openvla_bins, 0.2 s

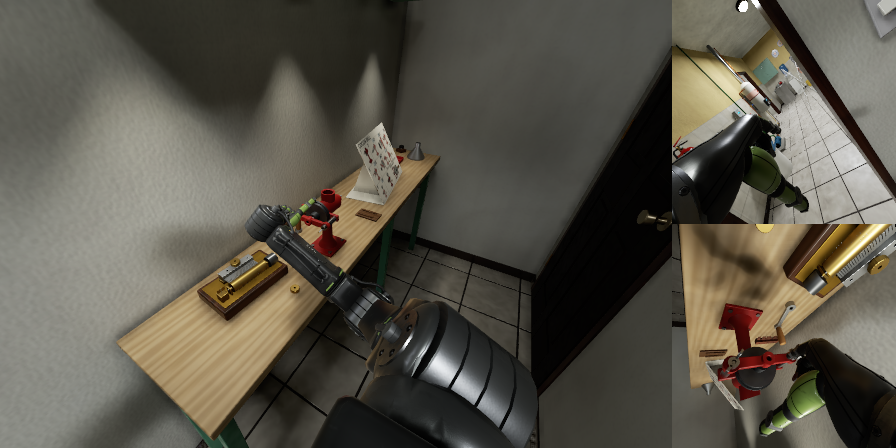R -99 -38 778, 53 -48 70, -55 44 71, 71, tips 15 -12 123, 15 104 124, 6 43 74, -10 40 66, -21 39 60. L -609 292 49, -40 61 68, 77 63 -10, 72, tips 15 13 123, 15 -106 124, 6 -43 74, -10 -40 66, -22 -39 59. Base. Head -60 34. Camera 613, 0 -83 -56

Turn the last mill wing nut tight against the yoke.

125 135 136 128 128 128 192 128 128 128 128 128 128 128 128 128 128 128 128 128 128 128 128 128 128 128 128 128 192 128 128 128 128 128 128 128 128 128 128 128 128 128 128 128 128 128 128 128 128
